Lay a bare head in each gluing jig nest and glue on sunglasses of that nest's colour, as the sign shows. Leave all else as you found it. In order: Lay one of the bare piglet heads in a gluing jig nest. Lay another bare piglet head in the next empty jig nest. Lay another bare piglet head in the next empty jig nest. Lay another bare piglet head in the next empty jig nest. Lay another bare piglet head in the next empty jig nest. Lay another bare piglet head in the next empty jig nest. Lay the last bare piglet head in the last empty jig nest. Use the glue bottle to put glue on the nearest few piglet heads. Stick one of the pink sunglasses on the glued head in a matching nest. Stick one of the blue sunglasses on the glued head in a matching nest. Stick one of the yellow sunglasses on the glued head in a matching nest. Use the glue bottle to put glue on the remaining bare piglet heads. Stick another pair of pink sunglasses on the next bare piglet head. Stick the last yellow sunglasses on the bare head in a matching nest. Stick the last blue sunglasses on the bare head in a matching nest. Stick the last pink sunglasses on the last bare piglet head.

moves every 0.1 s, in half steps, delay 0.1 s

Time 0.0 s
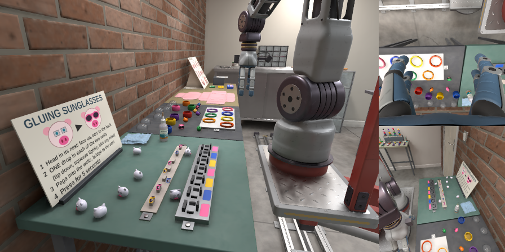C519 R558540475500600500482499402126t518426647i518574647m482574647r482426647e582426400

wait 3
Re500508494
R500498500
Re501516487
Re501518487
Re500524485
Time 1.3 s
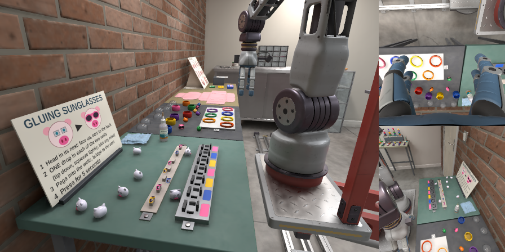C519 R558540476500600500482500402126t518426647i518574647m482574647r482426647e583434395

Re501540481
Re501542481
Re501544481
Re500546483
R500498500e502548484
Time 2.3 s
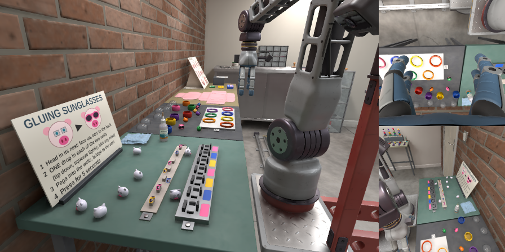C519 R558540476499600500482500402126t518426647i518574647m482574647r482426647e583456387

R500500500e505546493
Re504546495
Re506546496
Re507546498
Re507546498
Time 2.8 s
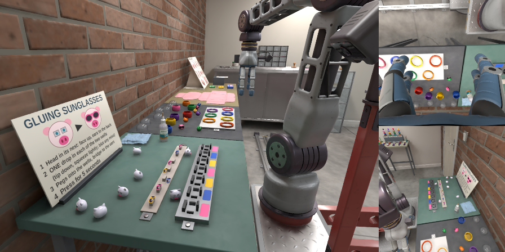C519 R558540476499600500482500402126t518426647i518574647m482574647r482426647e584468385

Re508546501
Re507546503
Re509546504
Re509546504
R500502500e510544506
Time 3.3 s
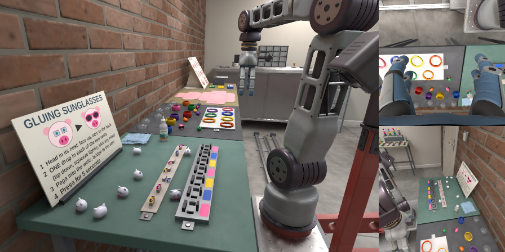C519 R557540476500600500482500402126t518426647i518574647m482574647r482426647e586480386

Re509540506
Re509534506
Re507528505
Re507524505
Re505520504
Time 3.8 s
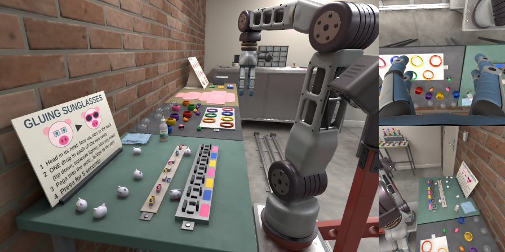C519 R557540476500600500482500402126t518426647i518574647m482574647r482426647e589490387

Re505516504
hold
R503502499e504510501
Re502510501
R500502500
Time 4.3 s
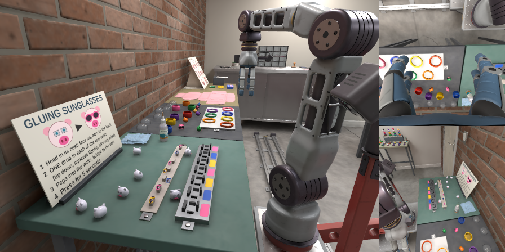C519 R558540476500600500482499402126t518426647i518574647m482574647r482426647e589493388

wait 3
Rt500503500i500498500m500498500r500502500
R499502497t500506500i500494500m500494500r500506500
R496502494502500501500t500509500i500491500m500491500r500509500
R491502490503500503500t500510500i500490500m500490500r500510500
R487502484505498504500t500509500i500490500m500490500r500510500
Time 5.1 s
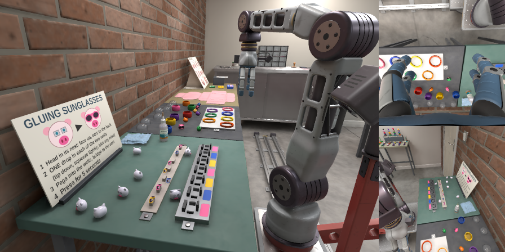C519 R557540475499600500482500402119t518432647i518568647m482568647r482432647e590494388

R479504477506494507500t500507500i500489500m500489500r500511500
R470506467511492511500t500505500i500489500m500489500r500511500
R460510459512492513500t500505500i500489500m500489500r500511500
R456510453513490516500t500506500i500489500m500489500r500511500
R454510452513490516500t500507500i500489500m500489500r500511500
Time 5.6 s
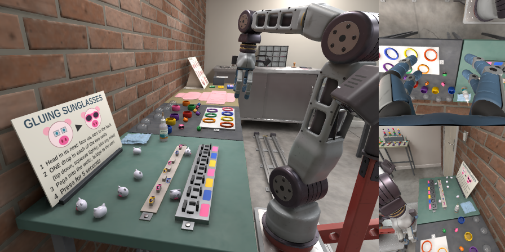C519 R552541470493600506486505401094t518443647i518553647m482553647r482447647e595496380

R455508450512488518500t500508500i500489500m500489500r500511500
R454508452510488519500t500509500i500489500m500489500r500511500
R456510453510488519500t500509500i500489500m500489500r500511500
R456510453510490519500t500509500i500489500m500489500r500511500
R457510451508488518500t500508500i500495500m500495500r500505500
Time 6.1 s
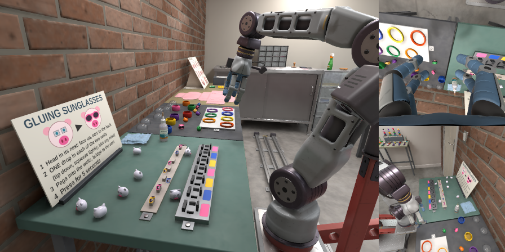C519 R539544456476596515495514401063t518457647i518535647m482535647r482465647e605499369

R454510452506488517500t500509500i500495500m500495500r500505500
R454510452505488519500t500510500
R456510453503488519500t500503499i500494498m500494498r500506498
R456510453502488518500t500510497i500484495m500484495r500516495
R456512453502488518500t500503500i500500499m500500499r500500499
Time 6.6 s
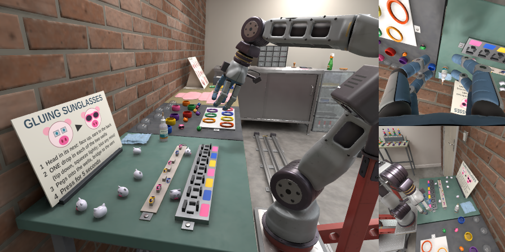C519 R529546445462591517501519402043t518469647i518528647m482528647r482472647e618504366

R456512453499488519500t500505500i500497500m500497500r500503500
R456510454500488517500t500499501i500508502m500508502r500492502
R454510454498488516500
R454512454496488516500i500505501m500505501r500495501
R454512454494488515500
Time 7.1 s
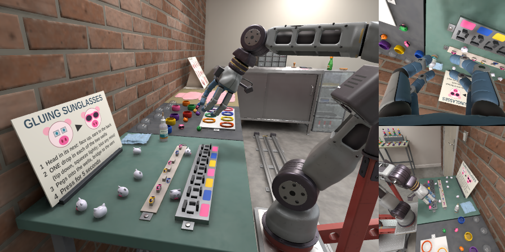C519 R517549433447584513508520402033t518474646i518523646m482523646r482477646e627506370

R454512454494490515500
R456510454495490513500
R459510458493490512500
R466508467494492509500
R475506475495496507500
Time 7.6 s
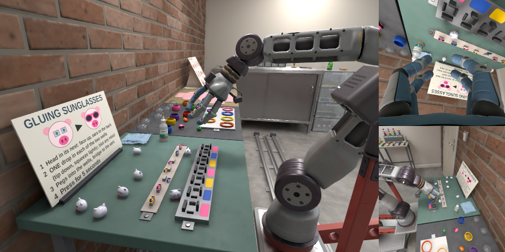C519 R505552420436577503515517403038t518473646i518527646m482527646r482473646e630505378

R483504483498498506500
R489504489499498504500
R494502493
R497500497
hold
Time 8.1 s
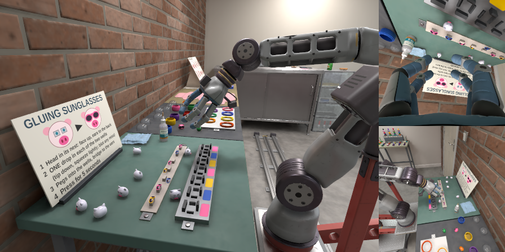C519 R501553416433575500517515403038t518473646i518527646m482527646r482473646e630505381

hold
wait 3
R498506499497500501500
R498514499496504500500
R496540500489512500500
R493566502485518500500
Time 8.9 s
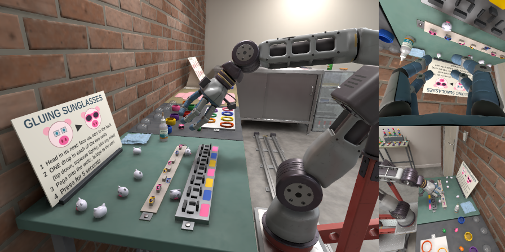C519 R500554415433574499515513402038t518473646i518527646m482527646r482473646e630505381

R490584503481522499500
R493580502481522499500
R496558500487516499500
R498530499494510500500
R498510499
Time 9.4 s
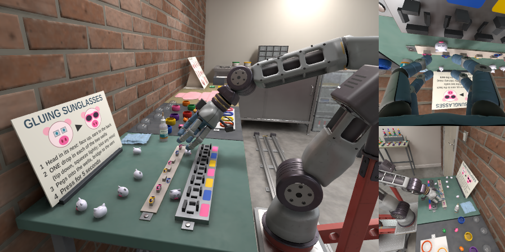C519 R498571415434575500500500400038t518473646i518527646m482527646r482473646e626503384

hold
hold
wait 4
R499510502
R499520502
R502528501
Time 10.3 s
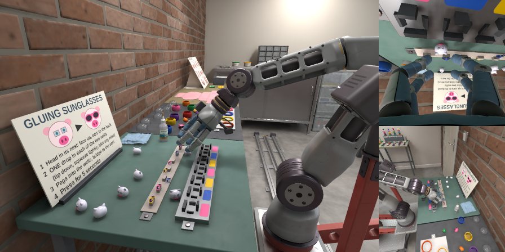C519 R498574416434575501498499400038t518473646i518527646m482527646r482473646e626502384

R502526501t500501500i500499500m500499500r500501500
R500522500t500504500i500495500m500495500r500505500
R499512502t500508500i500492500m500492500r500508500
R500506500t500510500i500489500m500489500r500511500
R500502500t500502499i500496499m500496499r500504499
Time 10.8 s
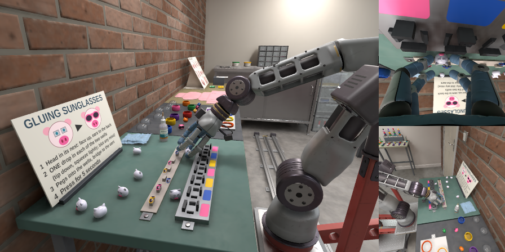C519 R498579416434575501498499400027t518479646i518522646m482522646r482478646e624502385

Rt500504498i500492497m500493497r500507497
Rt500505498i500492497m500494498r500506498
Rt500507498m500494498r500506498
R500498500i500492498
R500494500
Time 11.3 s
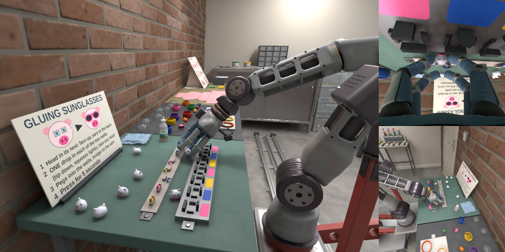C519 R498579416434575501498499400023t518480646i518519646m482513644r482487644e624501385

R504480501498500495500
R510462506494500487500
R520456514490504470500
R528470522486508447500
R533486526487510430500
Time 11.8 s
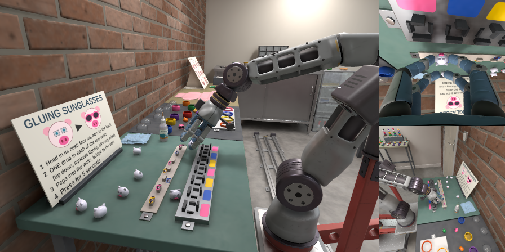C519 R501573417441581498497496400023t518481646i518520646m482511643r482489643e623501384

R533496526489510425500
R530504523493510424500
R525512518497510426500
R518514514502508436500
R512516509502506456500
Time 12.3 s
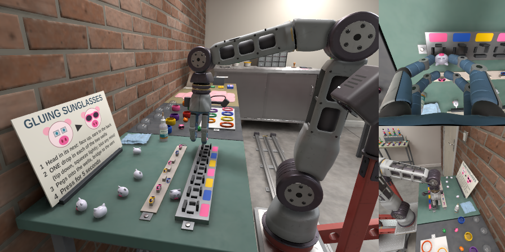C519 R511572423504600495484495401023t518481646i518519646m482511643r482489643e599494394

R507512505501502475500
hold
hold
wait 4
R498508499
R498514499
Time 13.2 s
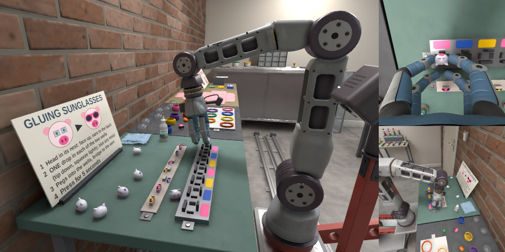C519 R512574424520598496482499402023t518481646i518519646m482511643r482489643e588493398

R498520499
R501518498t500504499i500493498
R501514498498500499500t500501500i500498500
R500508500t500499500i500501500
Rm500501500r500499500
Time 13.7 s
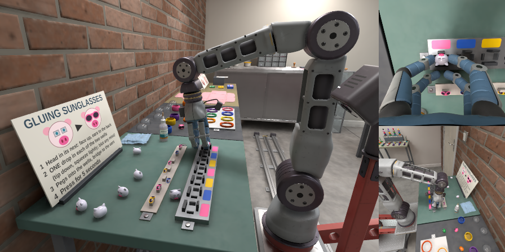C519 R512578423520598495482499402024t518480646i518520646m482511643r482489643e587493398

Rt500499500i500501500m500502500r500498500
Rt500499500i500501500
Rt500498500i500502500m500503500r500497500
Rm500502500r500498500
Ri500501500m500506501r500494501
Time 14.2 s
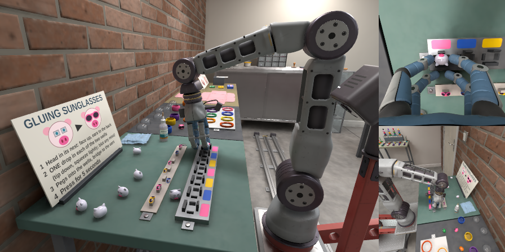C519 R512579423520598495482499402028t518478646i518522646m482514643r482486643e587493398

Rm500507502r500493502
Rm500507502r500493502
Rm500505502r500494502
Rm500504502r500494502
Rr500495502
Rm500504501r500495502
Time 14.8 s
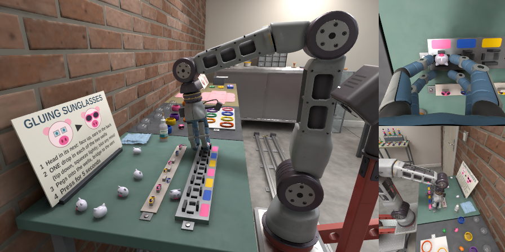C519 R512578424520598495482499402030t518477646i518523646m482520646r482480645e587493398

Rm500504501r500495502
R501504498500500500500
R503500499500500504500m500503501r500495502
R503496499502500512500
R504492500503500525500m500501501r500496502
R504490500507500537500m500499500r500499501
R507488498508500546500r500502499
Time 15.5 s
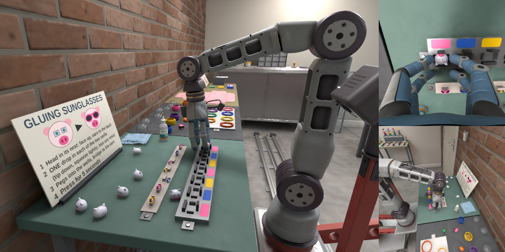C519 R512578423511599496482498402030t518477646i518523646m482524647r482475647e592494397

R507490498509500547500
R509496499510500545500
R507502498510500540500t500501500i500499500m500498500r500502500
R505504498507500526500t500504500i500495500m500495500r500505500
R503504499
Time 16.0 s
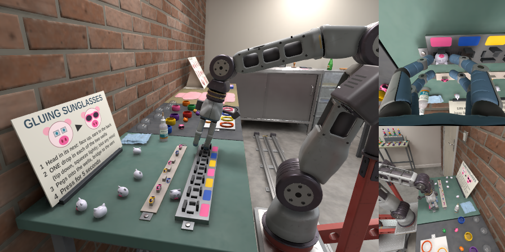C519 R513576423473596503482498402029t518477646i518523646m482523647r482477646e616498387

Rt500504500i500495500m500495500r500505500
Rt500499500i500501500m500495500r500505500
Rt500503499i500494498m500496498r500504498
Rt500506498i500490497m500492497r500507497
Ri500490497m500494497
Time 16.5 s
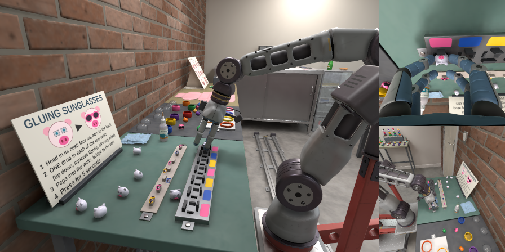C519 R513576423469595504482499402025t518479647i518520647m482516647r482484647e618499385

R499498502501500498500t500507498i500490497m500495498r500505498
R497494501500500496500
R495492502498500484500m500499500
R491494501492500467500
R488502502489500453500
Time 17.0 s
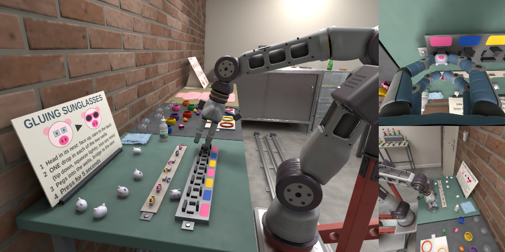C519 R513576423471596504482499402023t518480646i518519646m482509643r482490643e616498387

R491512501489500446500
R496516500494500457500t500503499i500495499
R497514501t500500499i500499500
Rt500499500i500501500m500501500r500499500
R500502500500500500500
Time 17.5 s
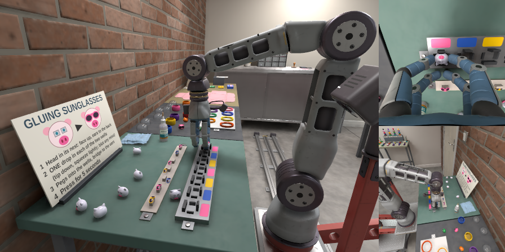C519 R512578423508600498482499402024t518480646i518520647m482509644r482491643e594494396

Rt500499500i500501500m500502500r500498500
Rt500499500i500501500m500502500r500498500
Rt500497500i500503500m500503500r500497500
Rt500498500m500504500r500496500
Rt500499500i500502500m500508502r500492502
